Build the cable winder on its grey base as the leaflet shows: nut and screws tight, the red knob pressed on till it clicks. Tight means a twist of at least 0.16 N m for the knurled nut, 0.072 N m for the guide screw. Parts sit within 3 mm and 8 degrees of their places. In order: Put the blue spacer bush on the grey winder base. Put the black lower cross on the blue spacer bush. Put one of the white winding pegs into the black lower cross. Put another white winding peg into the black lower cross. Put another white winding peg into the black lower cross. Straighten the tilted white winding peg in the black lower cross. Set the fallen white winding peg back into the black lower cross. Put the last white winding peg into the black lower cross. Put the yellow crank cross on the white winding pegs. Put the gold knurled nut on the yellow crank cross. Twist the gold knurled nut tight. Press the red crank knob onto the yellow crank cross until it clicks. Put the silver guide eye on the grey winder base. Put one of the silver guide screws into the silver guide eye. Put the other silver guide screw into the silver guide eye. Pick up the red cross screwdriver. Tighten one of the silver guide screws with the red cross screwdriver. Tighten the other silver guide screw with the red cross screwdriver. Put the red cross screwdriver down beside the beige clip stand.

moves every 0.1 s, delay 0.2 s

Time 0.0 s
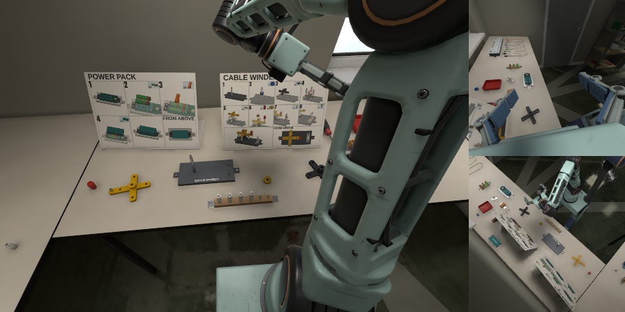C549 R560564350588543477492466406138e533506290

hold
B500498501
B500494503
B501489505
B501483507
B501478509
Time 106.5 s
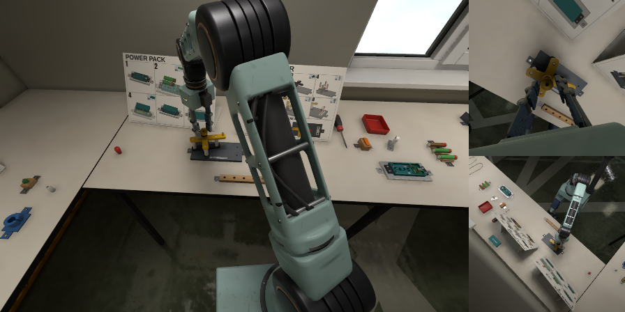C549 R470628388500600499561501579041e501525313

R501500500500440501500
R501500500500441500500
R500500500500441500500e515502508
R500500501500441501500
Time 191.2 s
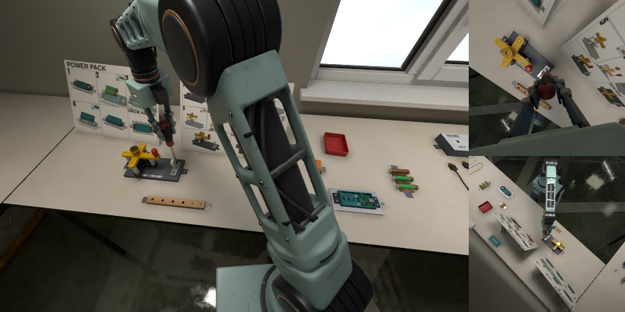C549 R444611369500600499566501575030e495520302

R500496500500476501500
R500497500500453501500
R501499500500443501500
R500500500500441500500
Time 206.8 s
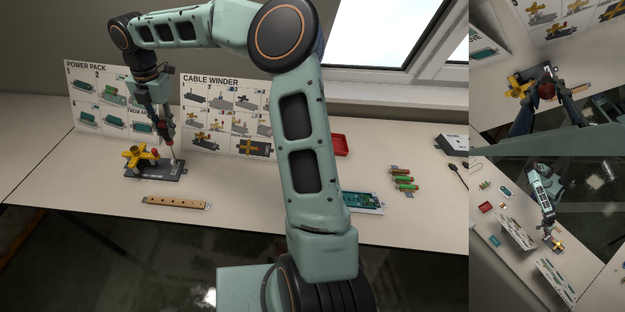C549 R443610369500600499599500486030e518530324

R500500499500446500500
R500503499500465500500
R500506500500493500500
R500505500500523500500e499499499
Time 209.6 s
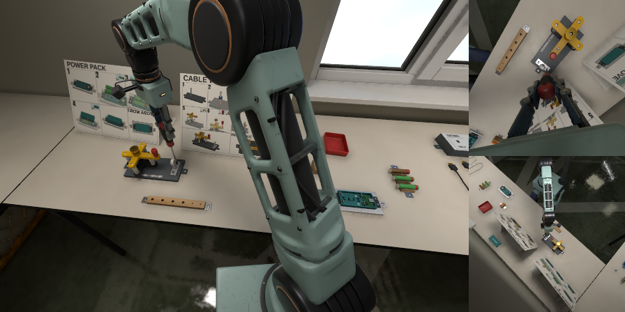C549 R444612369499600499435500576030e501520306

R499503500499560500500
R499503499499560499500
R498503499500556499500
R499503500500535500500
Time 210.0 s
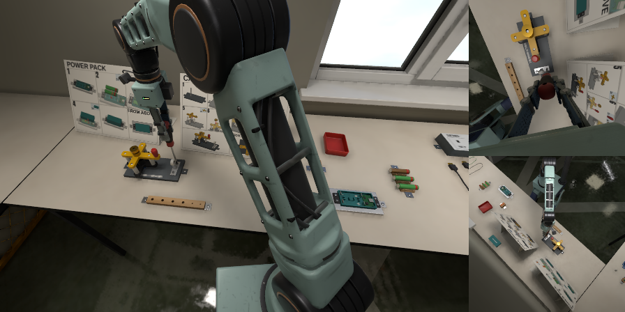C549 R444612369499600499519501598030e497520303

R499503500500514500500
hold
hold
R500499500
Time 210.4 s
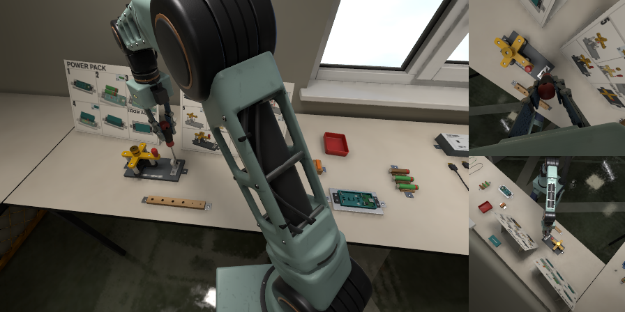C549 R444612369500600500566500575030e494520300

R500496500499496501500
R500496500500477501500
R500497500500456501500
R500499500500446500500
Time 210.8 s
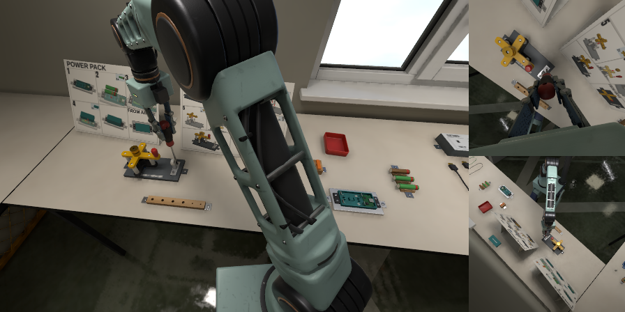C549 R444611369499600499561501579030e494520300

R500500501500443500500e511500509
R500500500500444501500
R501499500500443501500
R501500500501444501500
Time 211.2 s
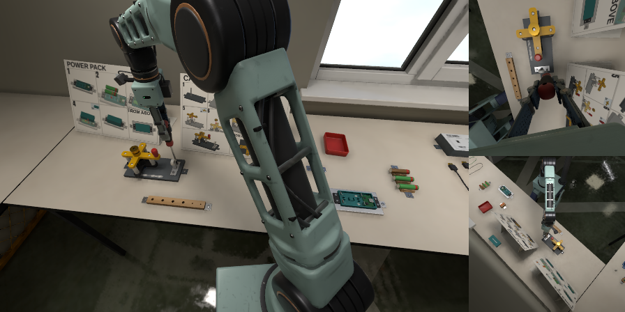C549 R444611369500600499484501599030e498520303

R500500501501444500500
R500499501500443500500
R500500500500443500500
R500500500500445501500
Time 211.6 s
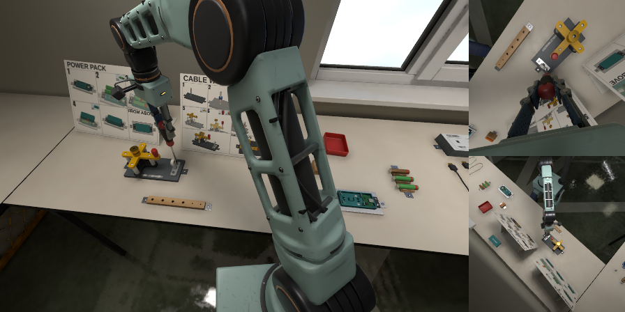C549 R444611369500600500415500552030e502520306

R500500500500444501500
R500500501500443500500e510505511
R500500501500444500500
R500500500500444500500
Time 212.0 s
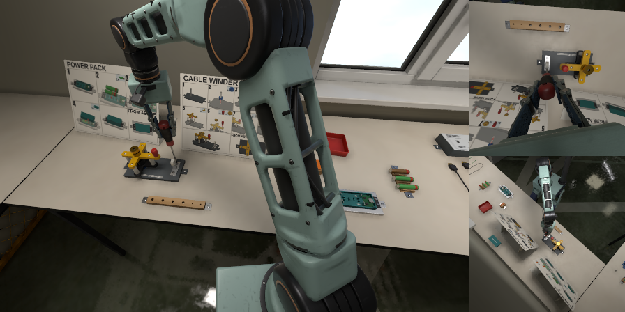C549 R444611369499600499405499470030e505521309

R500500500500444500500
R499500500500445501500
R499500500500444501500
R500500500500443500500
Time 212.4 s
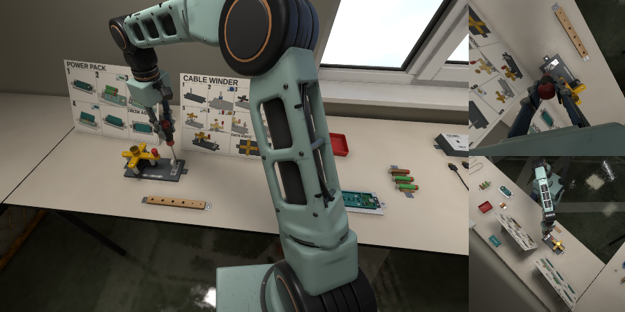C549 R444611370500600499459499409030e509523314

R500500500501443500500
R500500499500443501500e511507511
R500500499500448501500
R500503500500468500500
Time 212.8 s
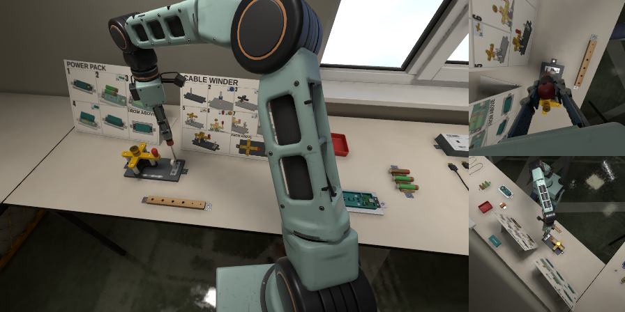C549 R443611369500600499543500410030e513525317

R499507500500493500500
R499505500500521500500
R500503501500542500500
R500503500500551500500
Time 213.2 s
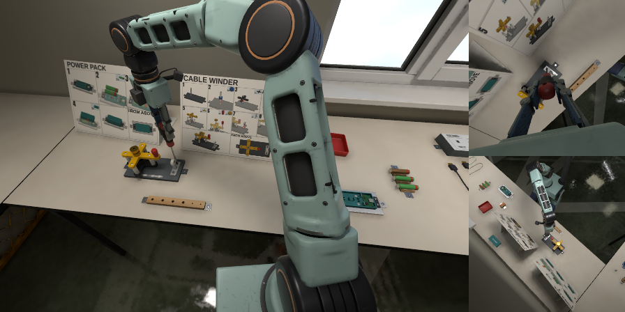C549 R443612369500600499570499429030e515527321

R500503500500554500500
R500503500500554499500
R499503501500554499500
R500503500500554499500e494496493
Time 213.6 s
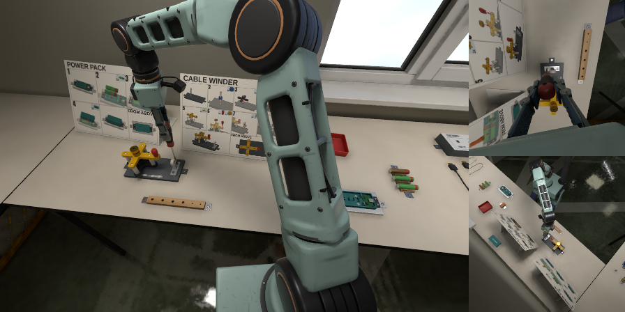C549 R444612369499600499502499400030e512525317

R501503500500551500500
R501503500500532500500
R500503501500513500500
hold
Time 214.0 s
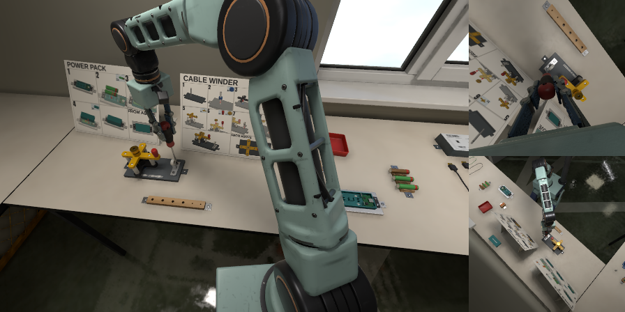C549 R444612369499600499435499424030e509523314

hold
R500496500501499500500
R500488500501493500500
R500479501501479500500
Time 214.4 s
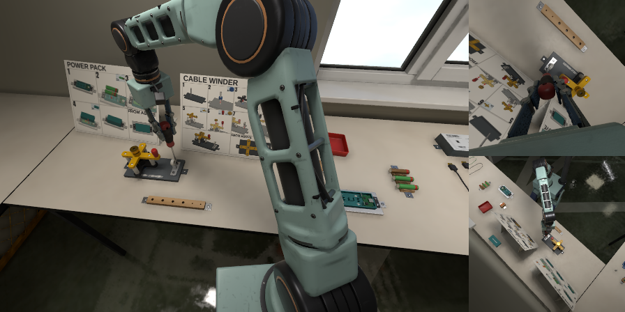C549 R444612369499600499432499427030e508523313

R500476503500465501500
R498480502500458501500
R498482500500454501500
R498484495501452501500
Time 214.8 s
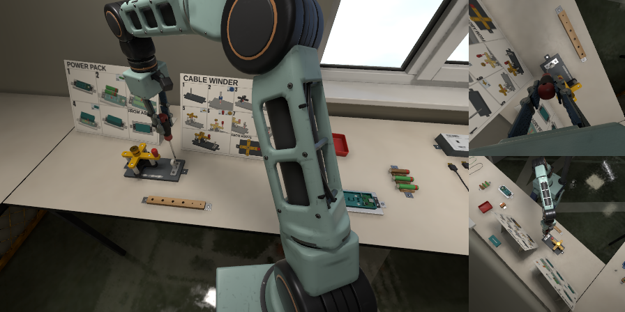C549 R444604370499600500464499407030e510522313

R498488492500453501500
R497493490501453500500
R497497487501452500500
R498500484501453500500e511501503
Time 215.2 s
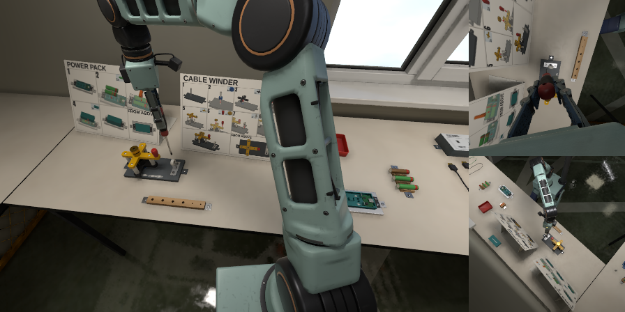C549 R442598368498600499535500406030e513522314

R498503483500453501500e512502504
R499508484500453501500e510502504
R499511485500454500500e509502505
R500514488501455500500e508505508
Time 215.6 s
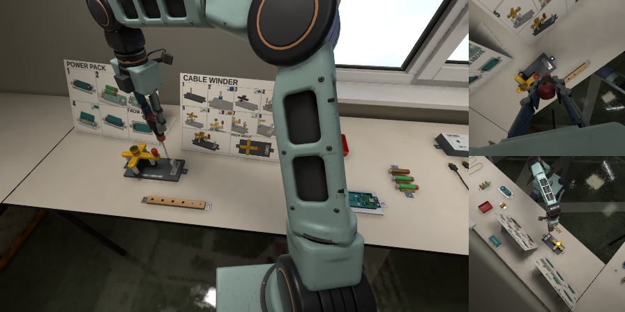C549 R441598361497600499588502453030e517522315

R500515492501457500500
R502514498500463499500
R502513502500471499500
R502511504500480500500
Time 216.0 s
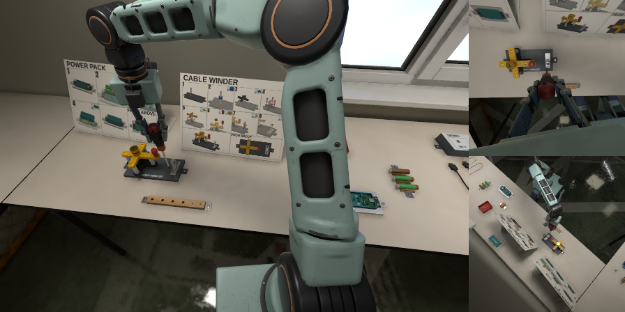C549 R441604356498600499598502518030e521524318

R501508504500488500500
R500504502500494500500
R500502501
R500500500501499500500
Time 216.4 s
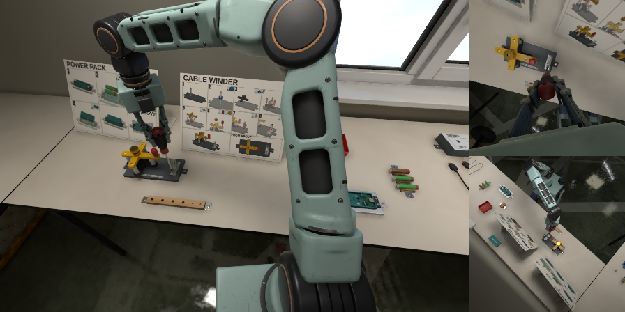C549 R442608358499600499590501544030e521527322

hold
hold
R501501501
R501502501
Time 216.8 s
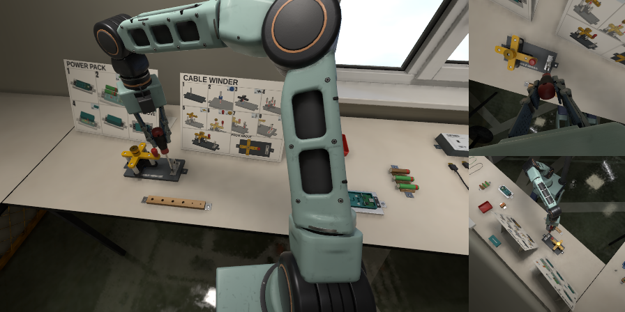C549 R442609358499600499589501545030e522527322

R500503501
R500504500
R500505500
R500505500
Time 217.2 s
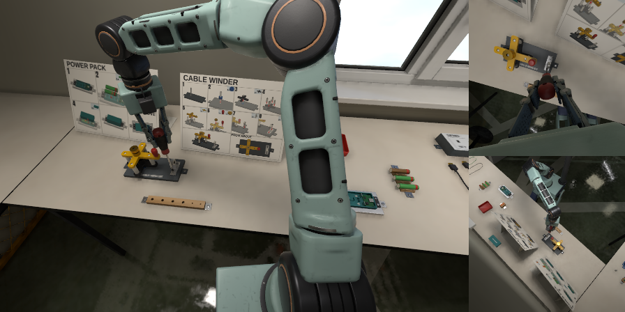C549 R442610358499600499589501545030e522527322

hold
hold
R500504500500522500500
R500504501500544500500
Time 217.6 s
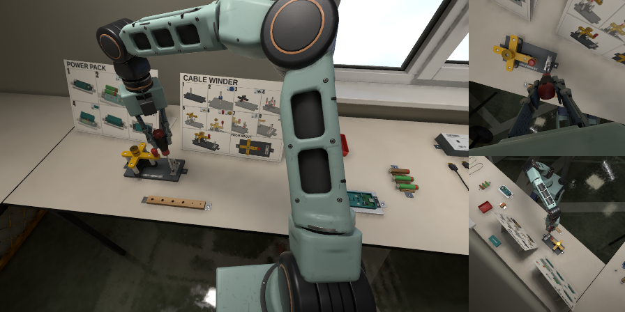C549 R442611358500600499589501545030e521528322

R499504501500551500500
R499504501500551499500
R499504500500552499500
R500504500501553500500e494492490
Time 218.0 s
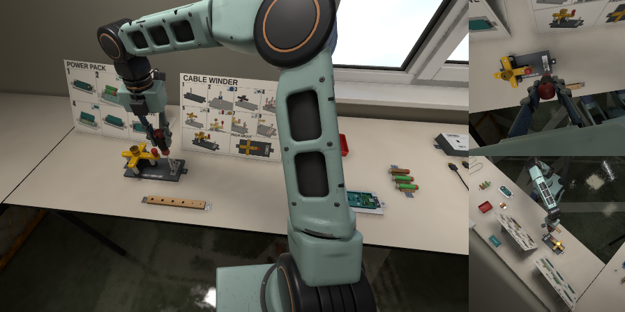C549 R442611359500600499599500486030e519525319

R500504500501552500500
R500504501500552500500
R500504501500553500500
R500504501500551500500
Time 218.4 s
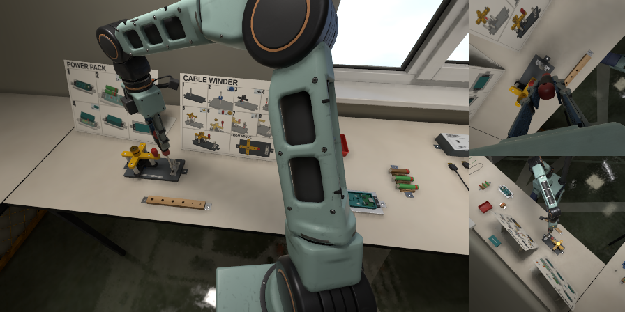C549 R442611358500600499560499420030e515522315

R500504501500552500500
R500504501500552499500
R500504501500553499500
R500504501501552499500
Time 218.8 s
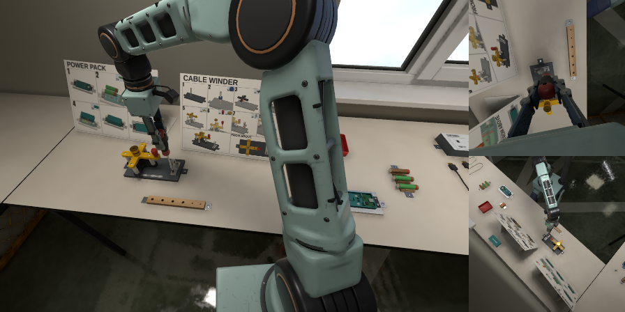C549 R442611359499600499486498401030e512519310

R500504500501552500500
R500504501501552500500
R500504501500553499500
R500504501500552499500
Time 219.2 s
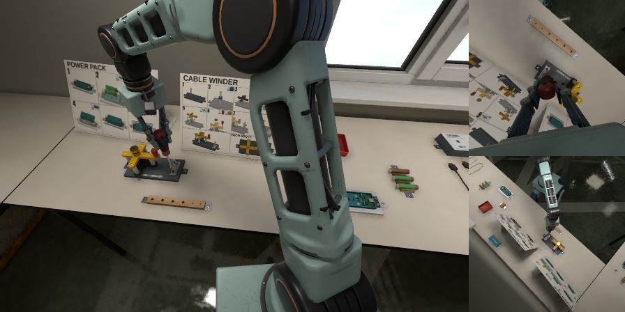C549 R442611359499600499421499439030e508517306

R501504500501552500500
R501504500501552500500
R500504501500552499500
R500504501500553499500
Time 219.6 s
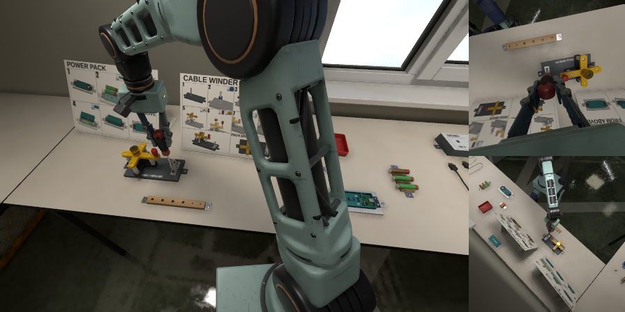C549 R443611359499600499401499513030e505516302

R500504500500553499500
R500504500501552499500e496499495
R500504500500551499500e496499495
R501504500500552500500
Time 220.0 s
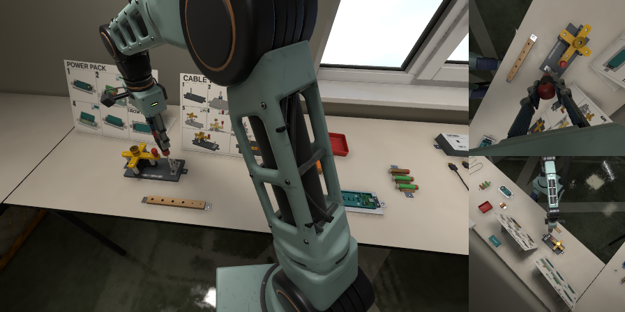C549 R442611359499600499439501579030e502516299

R500504500500552499500
R499504500500552499500
R500504500500552499500
R500504500500549500500
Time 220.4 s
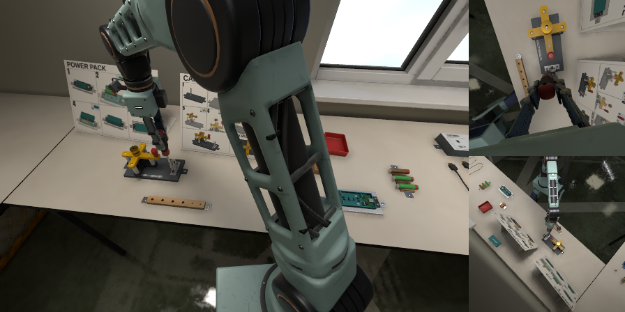C549 R442611359499600499512501599030e499515297

R500504500500531500500
hold
R500504500500502500500
hold
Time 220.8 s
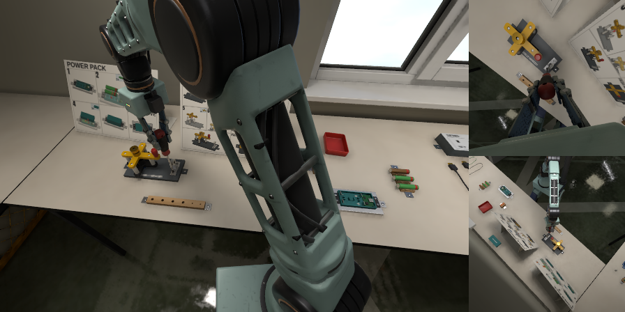C549 R443611359499600499563501578030e497515295

R500503500
R499500500
R500497500500496500500
R500496500501476500500
R500497500501454501500
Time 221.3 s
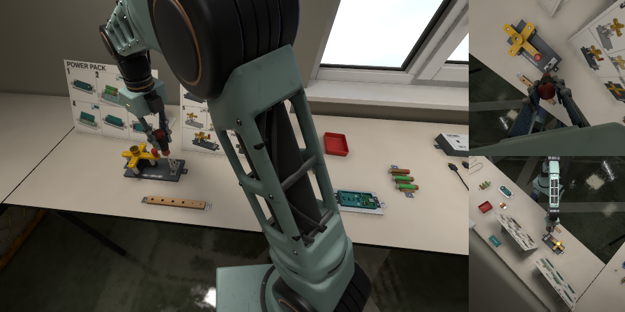C549 R443611359499600499563501577030e497515294

R500499500500443500500
R501500500500441500500
R500500500500441501500
R500500500500441501500
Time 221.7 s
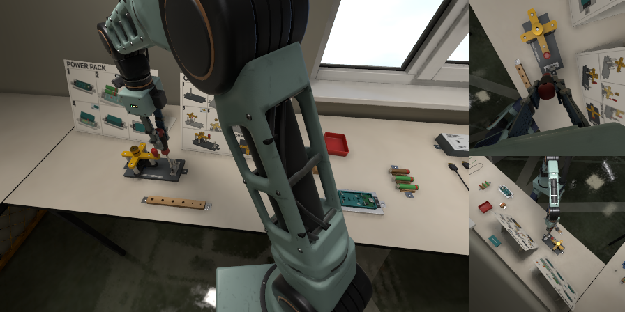C549 R443610359500600499510501599030e499515296

R500500500500441500500
R500500500500441500500
R500500501500441501500e510502510
R500500501500441501500
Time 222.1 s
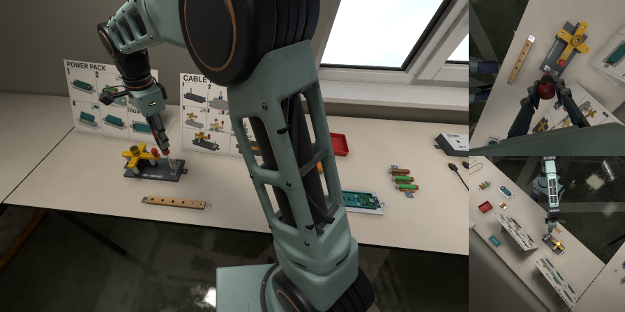C549 R443610358500600499428500570030e502515299

R500500500500442500500
R500500500500442500500
R500500500500442501500
R500500500500441501500
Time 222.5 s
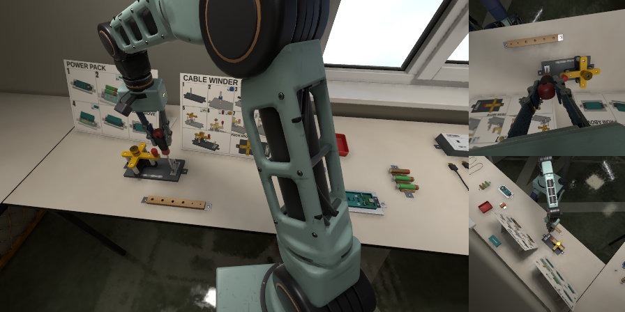C549 R443610359500600499401500487030e506516302

R499500500500440500500
R499500500500442500500e510505512
R500499500500441501500
R500500500500442501500
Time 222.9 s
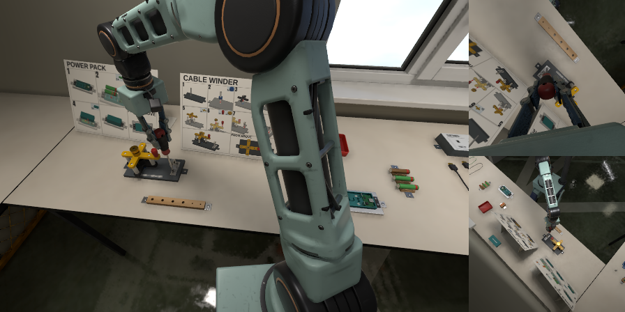C549 R442610359500600499448499415030e509517306

R499500499501441501500
R499500499501441500500
R501500500500441500500
R500500500500442500500
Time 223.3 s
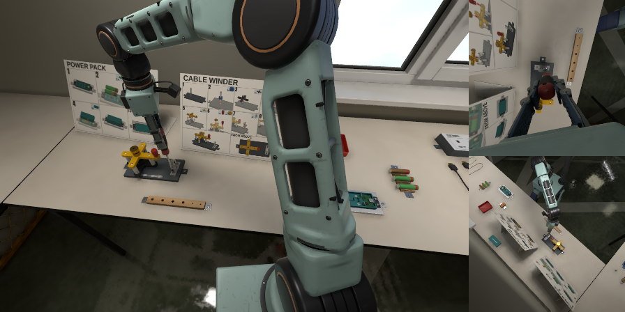C549 R442610359499600499534500406030e514520311

R500500500500441501500e511510515
R500500499500440500500
R500500500500441500500
R500500499500441500500
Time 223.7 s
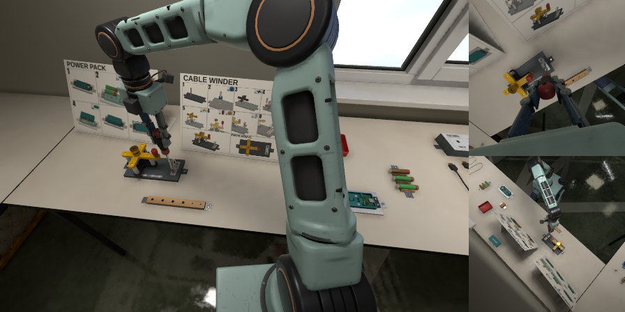C549 R442610358500600499595500468030e518523317

R500500500500441501500
R501500500500445501500
R501503500500466500500
R500506500500492500500
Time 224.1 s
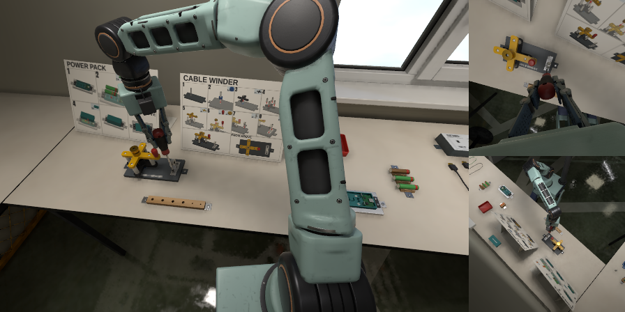C549 R442610358500600499584501554030e521528322

R499505500500523500500e497499498
R500503500500547500500
R499503500500557499500
R499503500500560499500
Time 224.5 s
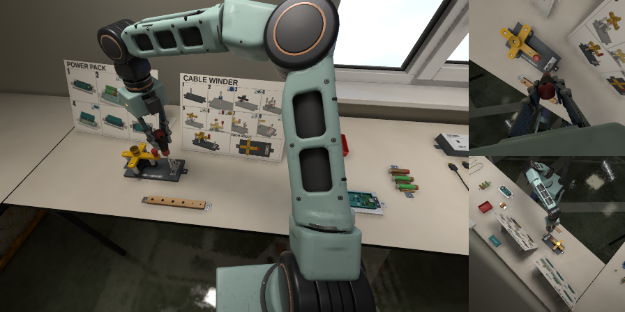C549 R442611358499600499575501566030e522529324

R499503500500560499500
R500503500500560500500
R500503501500560500500
R499503501500561500500
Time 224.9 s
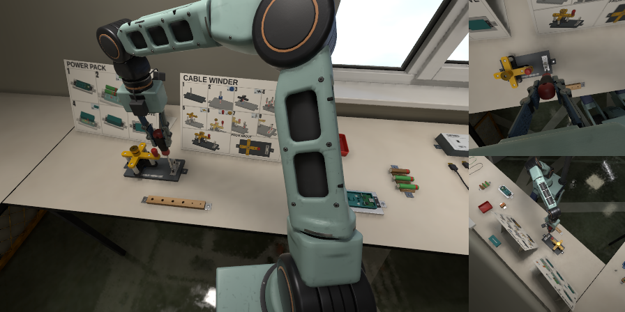C549 R442611358500600499599500484030e518524318

R499503501500561499500
R499503500500560499500
R500503500501560500500e493494490
R500503500501561500500
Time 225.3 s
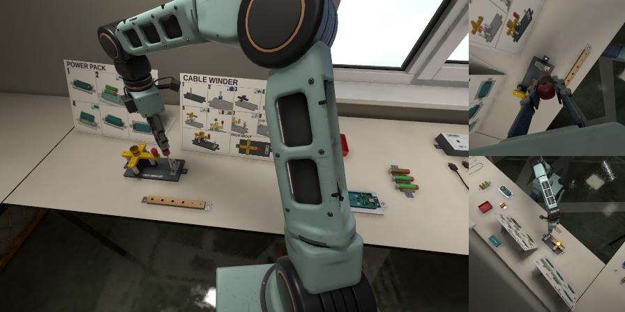C549 R442611359500600498550499413030e514520312

R500503501500560500500
R500503502500560499500
R500503501500561499500
R500503501501560499500
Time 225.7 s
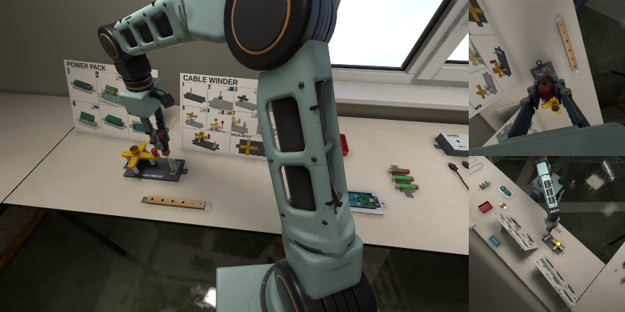C549 R442611359499600499463499407030e510518308

R501503500501560499500
R501503500500560499500
R501503501500560499500
R500503500500560499500
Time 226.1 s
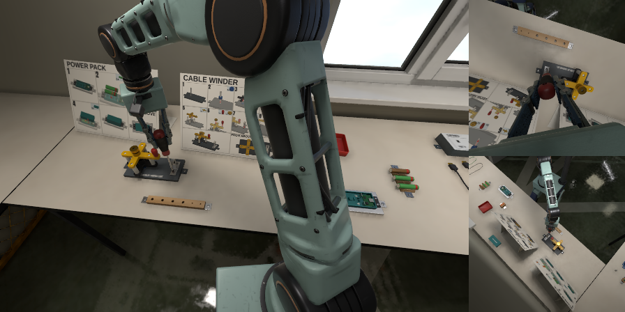C549 R442611359499600499404499472030e506517304

R500503500500560499500
R500503500500560499500
R500503500500561499500
R500503500500561499500
